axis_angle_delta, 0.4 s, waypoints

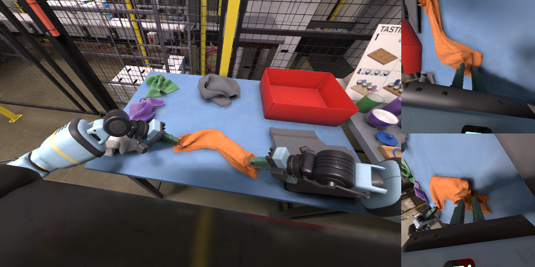R 412 -159 37, 31 59 -74, -35 -65 -67, 17. L 459 164 34, 22 -67 -71, -23 67 -70, 18. Base. Head 8 54. Camera 186 11 500, 57 9 -81, 15 -99 0

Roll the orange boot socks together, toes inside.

right position: -0.9 -1.7 1.3; rotation: -0.91 0.40 0.06 0.9; gripper: 2.0
left position: -0.2 1.9 1.6; rotation: 0.15 0.71 0.68 1.8; gripper: 2.2
base: 0.0 0.0 0.0
head: -0.1 0.0
